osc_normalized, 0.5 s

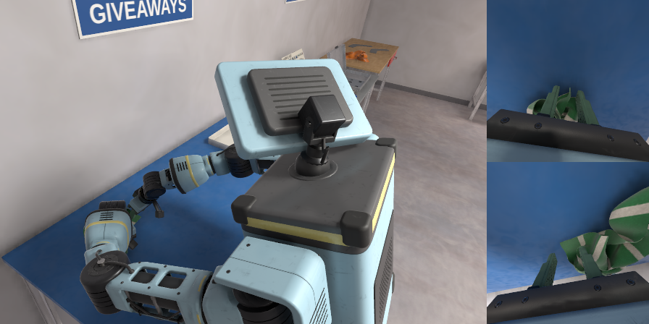R 693 -51 837, 50 1 -87, 0 100 1, 44. L 607 119 825, 13 -4 -99, 37 93 1, 32. Base. Camera -49 547 1694, 38 -74 -56, -86 -50 8

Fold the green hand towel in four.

[0.004, -0.001, -0.038, 0.000, 0.000, 0.000, 0.20, 0.001, 0.002, -0.035, 0.000, 0.000, 0.000, 0.78, 0.000, 0.000, 0.000]
